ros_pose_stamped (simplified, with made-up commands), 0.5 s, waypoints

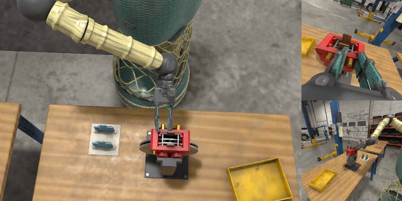R 569 350 307, 78 35 -52, 41 -91 0, 32. Base. Camera 889 468 1435, -32 -17 -93, -46 89 -1
pose: {position: {x: 0.5689, y: 0.3500, z: 0.3066}, orientation: {x: -0.851, y: -0.185, z: -0.481, w: 0.104}}
gripper: {position: 0.0317}
base: {forward: 0.0000, left: 0.0000, turn_left: 0.000}

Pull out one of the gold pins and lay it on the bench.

pose: {position: {x: 0.5707, y: 0.3509, z: 0.3066}, orientation: {x: -0.851, y: -0.185, z: -0.481, w: 0.104}}
gripper: {position: 0.0000}
